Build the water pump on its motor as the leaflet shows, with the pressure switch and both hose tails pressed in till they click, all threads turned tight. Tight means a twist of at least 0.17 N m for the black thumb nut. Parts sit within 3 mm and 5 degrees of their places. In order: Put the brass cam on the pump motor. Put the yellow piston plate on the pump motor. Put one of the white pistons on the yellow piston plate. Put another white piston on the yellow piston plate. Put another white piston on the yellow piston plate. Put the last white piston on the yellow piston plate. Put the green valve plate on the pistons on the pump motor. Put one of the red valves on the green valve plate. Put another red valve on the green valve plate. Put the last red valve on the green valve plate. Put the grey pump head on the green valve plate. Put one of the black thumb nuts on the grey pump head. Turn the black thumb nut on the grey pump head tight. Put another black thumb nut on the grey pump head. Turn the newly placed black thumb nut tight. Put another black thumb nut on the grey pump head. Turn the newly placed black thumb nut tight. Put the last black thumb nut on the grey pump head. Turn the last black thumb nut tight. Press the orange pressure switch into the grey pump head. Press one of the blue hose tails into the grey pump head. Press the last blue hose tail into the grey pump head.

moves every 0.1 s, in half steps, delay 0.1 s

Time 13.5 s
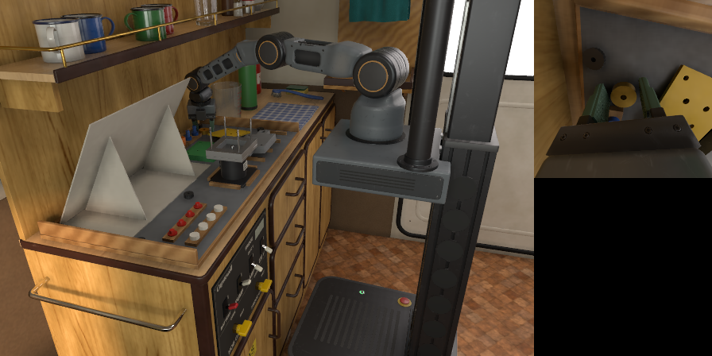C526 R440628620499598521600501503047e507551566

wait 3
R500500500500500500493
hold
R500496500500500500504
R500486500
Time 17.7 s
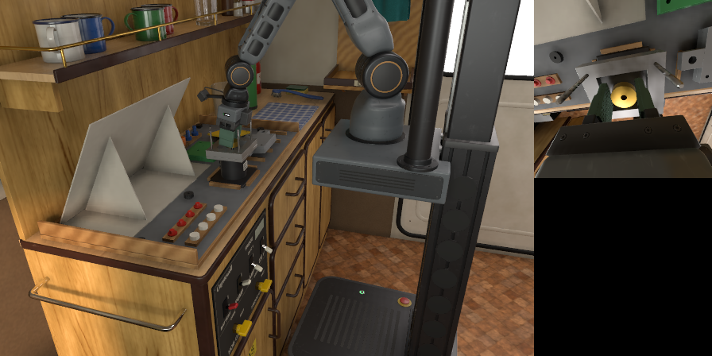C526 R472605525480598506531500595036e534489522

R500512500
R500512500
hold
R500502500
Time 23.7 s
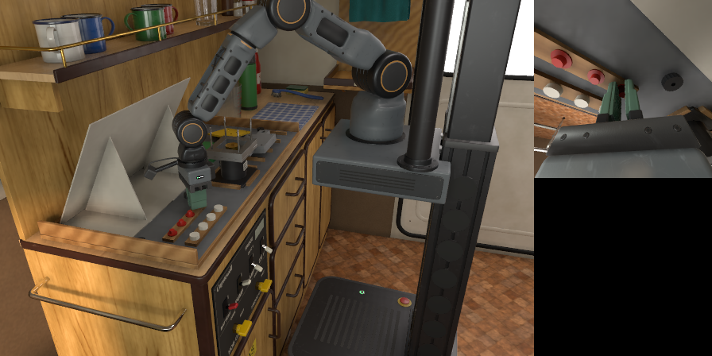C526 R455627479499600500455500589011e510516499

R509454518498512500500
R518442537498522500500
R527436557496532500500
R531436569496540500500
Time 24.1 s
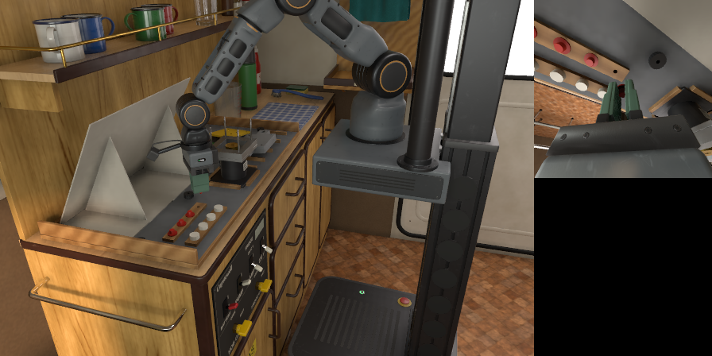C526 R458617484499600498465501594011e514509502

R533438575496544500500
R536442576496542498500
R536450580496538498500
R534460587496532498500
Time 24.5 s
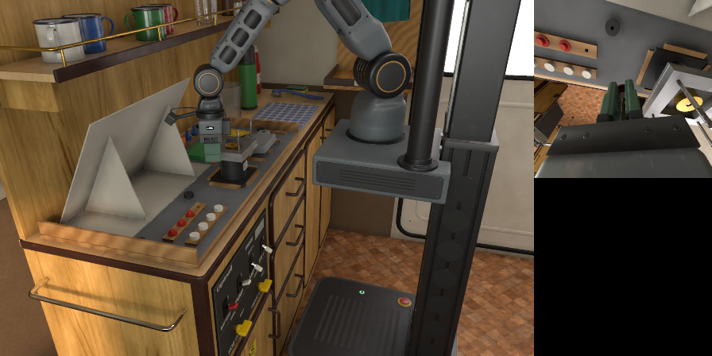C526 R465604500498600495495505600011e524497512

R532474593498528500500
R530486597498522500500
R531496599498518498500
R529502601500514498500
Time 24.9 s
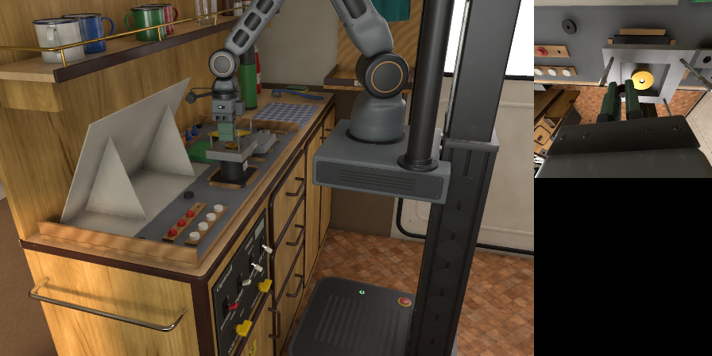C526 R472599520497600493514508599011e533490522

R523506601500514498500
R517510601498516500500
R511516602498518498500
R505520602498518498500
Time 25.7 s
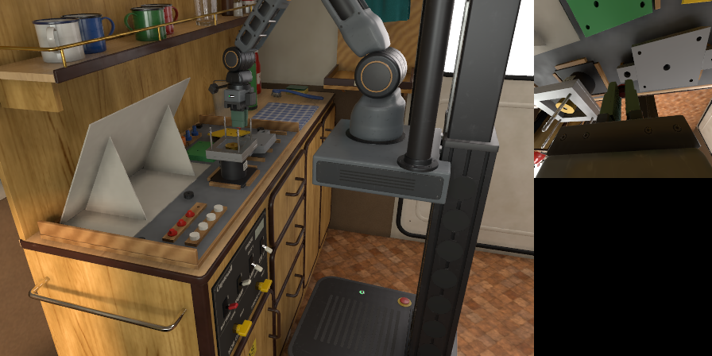C526 R477605563497599490542511590011e531494541

R485532599498524498500
R487530599498524498500
R487530599498524498500
R485530599500524498500
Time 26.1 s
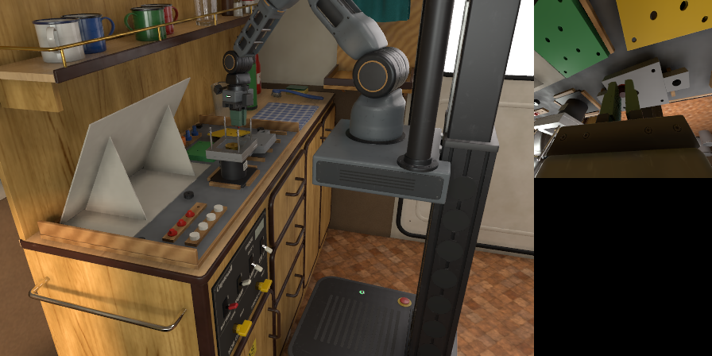C526 R474612584496599488557512581011e526502553

R484530597498524498500
R486528593498522498500
R490524581498520500500
R491518560500516500500
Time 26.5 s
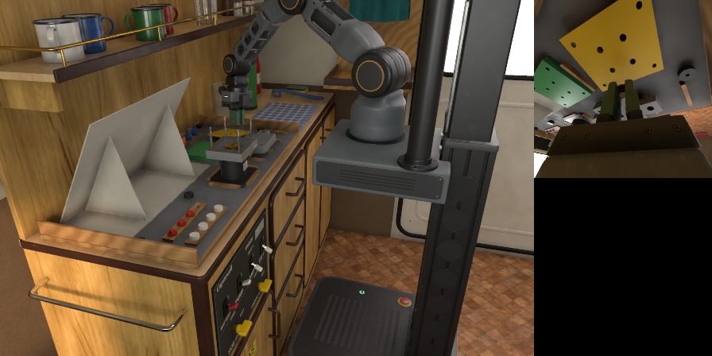C526 R471618605496599487570513570011e523515566

R493510532
hold
hold
hold
hold
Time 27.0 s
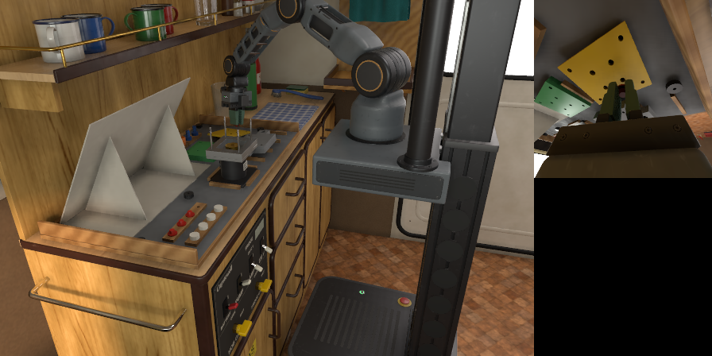C526 R471620611495599487574513566011e522520570

hold
hold
R500514498
R498528496500500498500
R498528494
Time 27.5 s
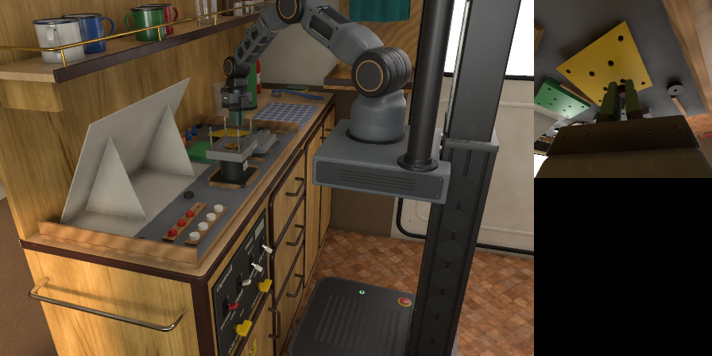C526 R470621611495599487574512566011e522521570

R498518496
R500514496
R500512498
R500508500
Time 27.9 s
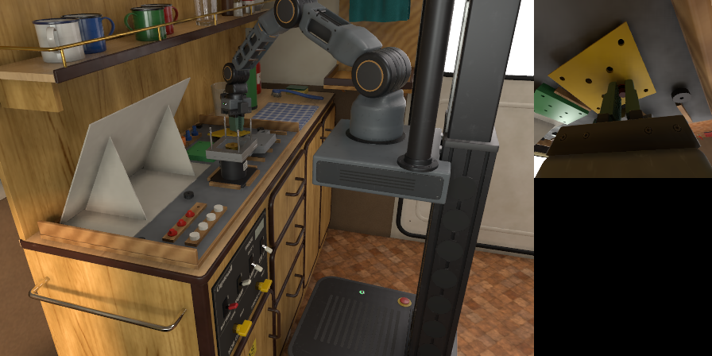C526 R470626610496599487574512566011e520524571

R500502500
hold
hold
R500502500500500500508
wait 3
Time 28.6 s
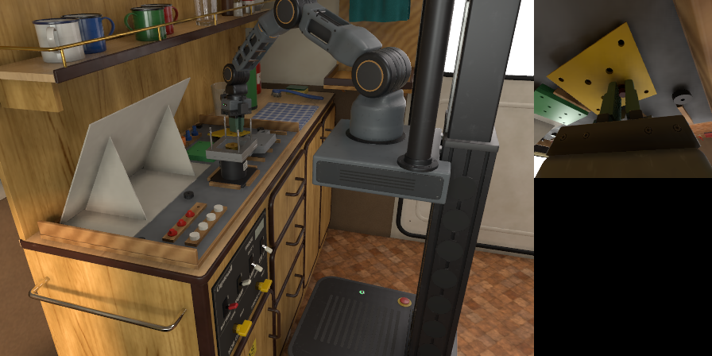C526 R470626610495599487574512566011e520524571

hold
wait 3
R500494500
R500480502
R500474504
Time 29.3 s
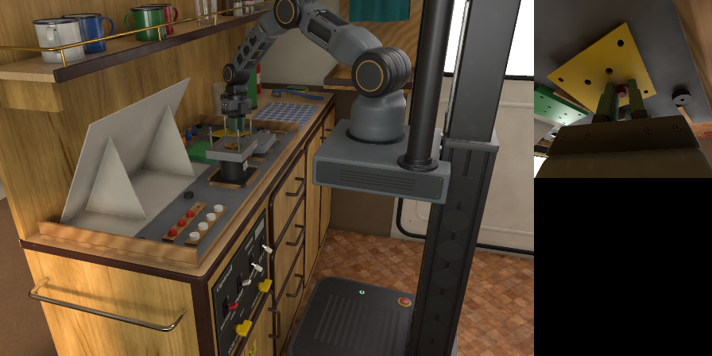C526 R470626610496599487574512566019e520524571

hold
hold
R500500500
hold
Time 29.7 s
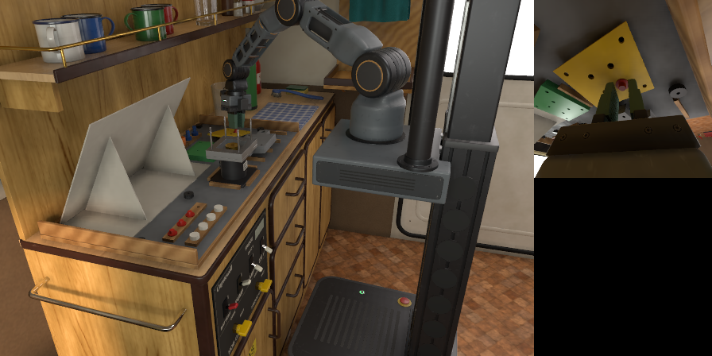C526 R470623610496599487574512566019e521522570

R500500500500496500534
R500500500502486502500
R502498498504474504500
R502496498506462506500
R502496498506450508500
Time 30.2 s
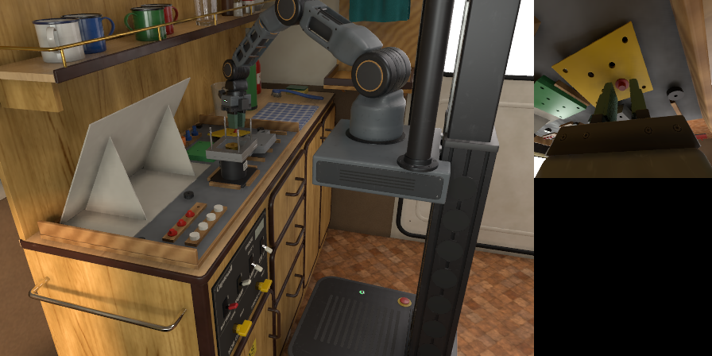C526 R470622610496599488567512574027e521522570

R502498498508438510500
R504496498510430510500
R504494498511426512500
R502496496511424512500
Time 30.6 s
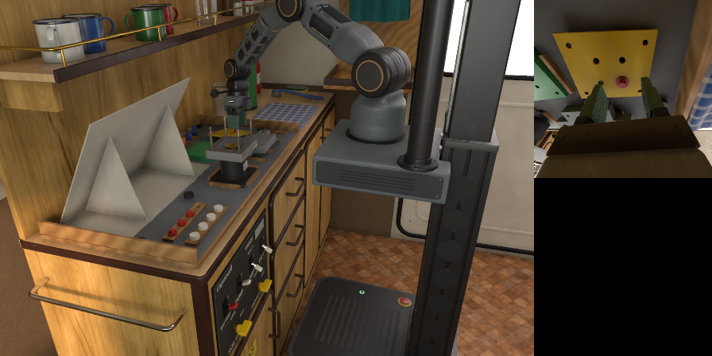C526 R471622610494599492528509595053e522519569

R502496496511424512500
R502494496511424512500
R504496496511424512500
R504496496511426512500
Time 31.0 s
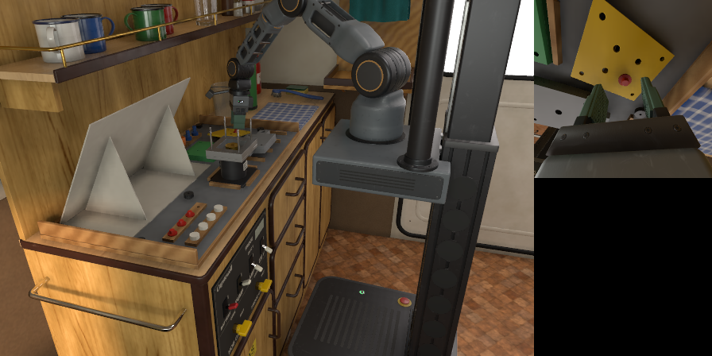C526 R471621609489599495472501596053e523516567

R502496496510430510500
R502496498508438508500
R502496498506448508500
R502498498504460506500
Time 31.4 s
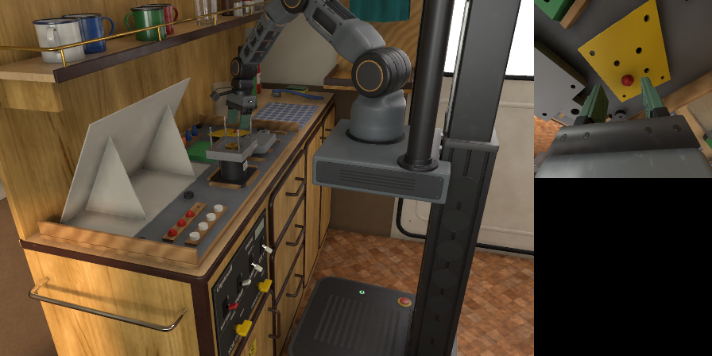C526 R472620608484599496429491570053e525514567

R502498498504472504500
R500498500502482504500
hold
R500500500
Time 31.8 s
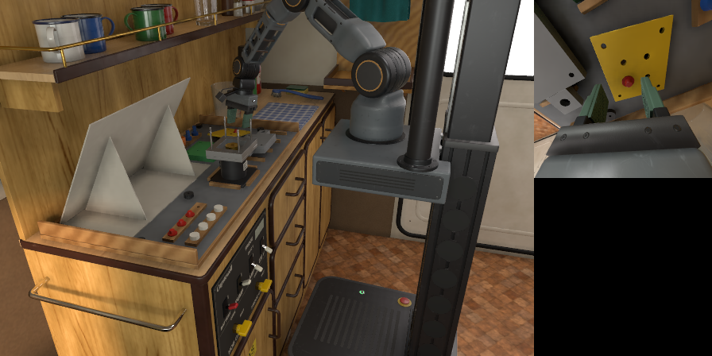C526 R472619608481598495415487551053e526513567

hold
hold
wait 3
R500514498
R500528494
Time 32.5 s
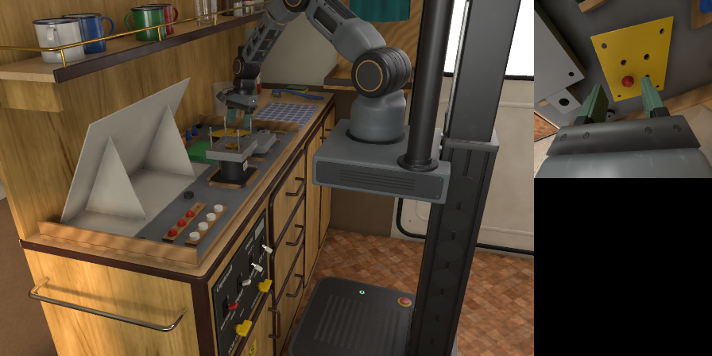C526 R472619608481598495415486551053e526513567

R500534494
R500530494
R498522496
R498514498
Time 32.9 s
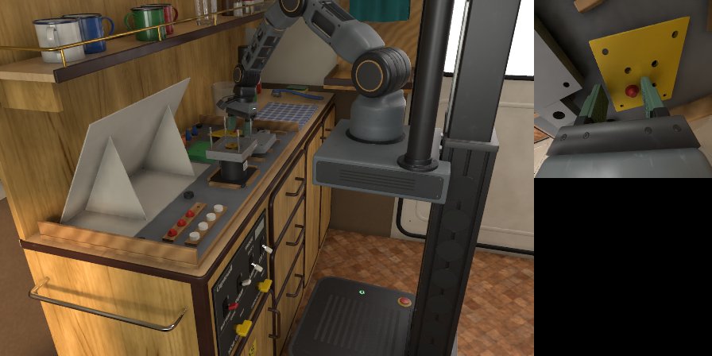C526 R472626606481598494415487551053e524516568

hold
hold
R500502500500502500480
hold
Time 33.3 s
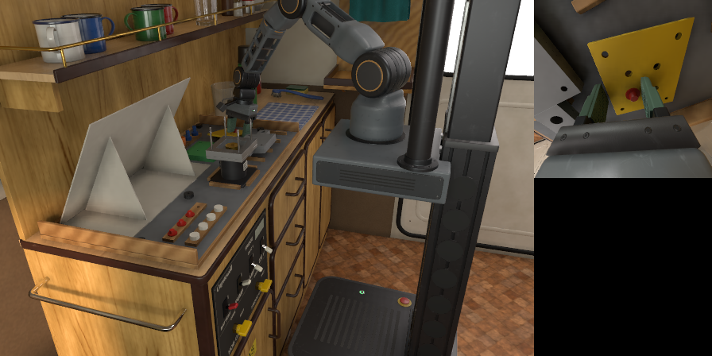C526 R472627606481598495415486551053e523517569

hold
R500502500500500500500
hold
hold
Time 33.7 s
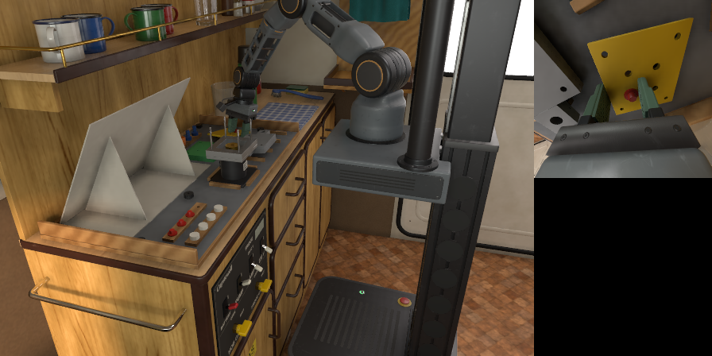C526 R472627606480598495415485551043e523517569

hold
R502500500
R502492500
R502482502
R500476504
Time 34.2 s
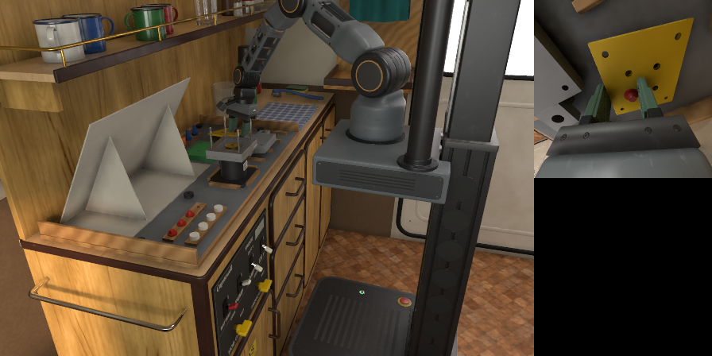C526 R472626606481598495415486551043e524517568

R502472500500498500500
R503458480502496500500
R506442456504496500500
R507436432504494500500
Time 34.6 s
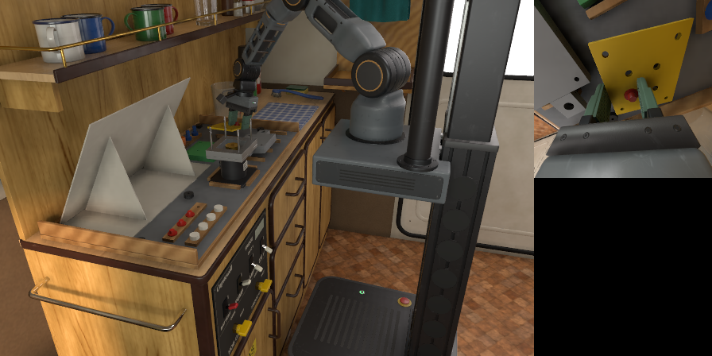C526 R472619604481598496415486550043e526512566

R508438418504492498500
R510442413504492498500
R510440413506492500500
R508440414506492500500
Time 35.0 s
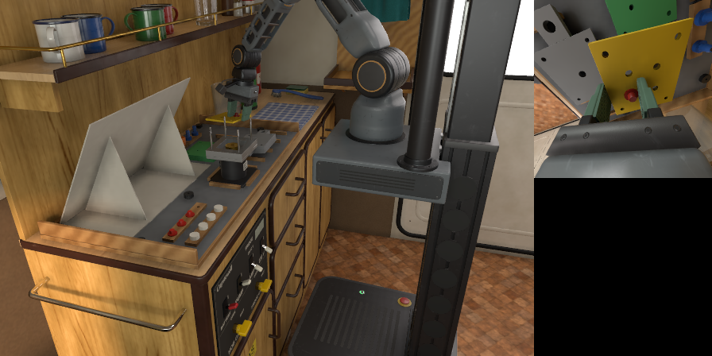C526 R474606587482598498412485545043e531499553

R508440414504492498500
R508442414504492498500
R510442411504492498500
R512450407504492498500
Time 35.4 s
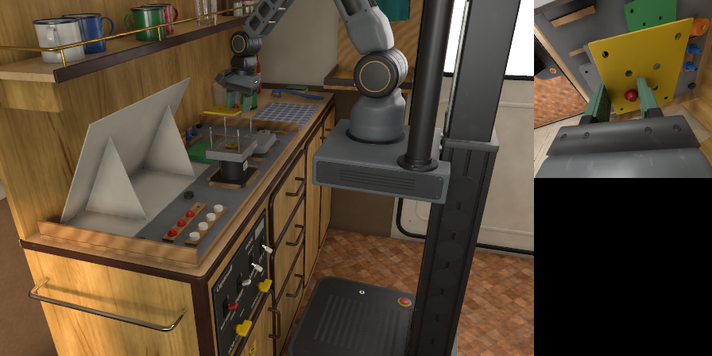C526 R476593568483598502409483539043e540489540

R512462403504494498500
R513476399504494500500
R515484397502494500500
R517490397502496498500
